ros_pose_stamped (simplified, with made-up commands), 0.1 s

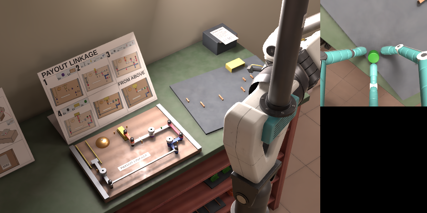R 240 -509 25, 0 0 -100, -1 -100 0, 31, tips 0 -22 199, 19 11 199, -19 11 200. Base. Camera -389 808 1395, 49 -53 -70, -76 -65 -4
pose: {position: {x: 0.2395, y: -0.5087, z: 0.0254}, orientation: {x: -1.000, y: 0.006, z: -0.001, w: 0.000}}
gripper: {position: 0.0309}
thumb: {thumb_x: 0.0000, thumb_y: -0.0218, thumb_z: 0.1994}
index: {index_x: 0.0191, index_y: 0.0108, index_z: 0.1994}
middle: {middle_x: -0.0189, middle_y: 0.0108, middle_z: 0.1997}
base: {forward: 0.0000, left: 0.0000, turn_left: 0.000}

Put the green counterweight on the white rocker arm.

pose: {position: {x: 0.2391, y: -0.5091, z: 0.0246}, orientation: {x: -1.000, y: 0.006, z: -0.001, w: 0.000}}
gripper: {position: 0.0294}
thumb: {thumb_x: 0.0000, thumb_y: -0.0203, thumb_z: 0.1994}
index: {index_x: 0.0189, index_y: 0.0105, index_z: 0.1994}
middle: {middle_x: -0.0174, middle_y: 0.0098, middle_z: 0.1997}
base: {forward: 0.0001, left: 0.0001, turn_left: 0.000}
